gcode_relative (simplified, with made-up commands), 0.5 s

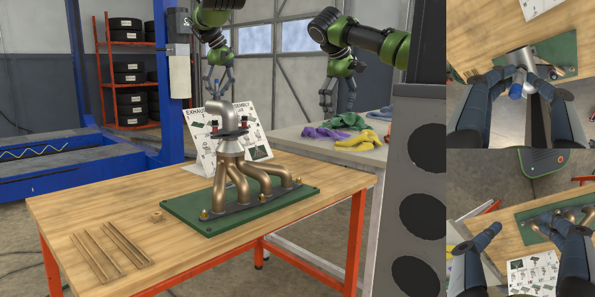R 290 -300 321, 0 1 -100, 18 98 0, 62, tips 0 -40 145, 12 39 146, -12 39 147. L 646 -122 358, 5 10 -99, -42 -90 -12, 14, tips 0 16 145, 12 -16 146, -12 -14 147. Base. Camera -268 572 453, 76 -60 -25, -62 -79 -1

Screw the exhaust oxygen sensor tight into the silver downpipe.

T1 G91 G1 X0.0 Y0.0 Z0.0 A0.0 B0.0 C0.0 S62.4
T2 G91 G1 X0.6 Y0.8 Z1.2 A4.4 B-3.5 C-61.2 S0.0
T2 M100 (thumb) 0.0 -3.6 -2.4
T2 M100 (index) 0.0 4.1 -1.6
T2 M100 (middle) 0.0 3.2 -1.9
